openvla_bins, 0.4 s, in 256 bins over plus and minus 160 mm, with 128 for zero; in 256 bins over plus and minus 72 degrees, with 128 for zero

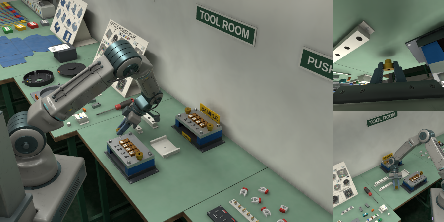R -196 82 1571, -62 68 40, 5 54 -84, 25. Base. Camera 943, 0 -85 -53

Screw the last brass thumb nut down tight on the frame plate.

132 131 129 127 122 136 0 128 128 128
